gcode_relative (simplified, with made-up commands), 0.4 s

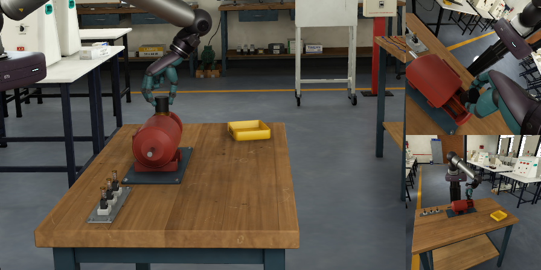R 501 188 163, 0 0 -100, -84 -54 0, 29, tips 15 24 124, 23 68 125, 6 67 124, -10 40 63, -21 40 56. Base. Camera 1357 -1442 531, -40 88 -25, 91 40 -3

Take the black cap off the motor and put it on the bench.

G91 G1 X0.4 Y0.3 Z0.7 A0.1 B0.2 C46.3 S13.5
M100 (thumb) -2.0 -4.6 3.9
M100 (index) 0.6 2.0 1.0
M100 (middle) 0.3 1.6 1.6
M100 (ring) 0.1 0.4 -3.7
M100 (little) 0.0 0.6 -2.8
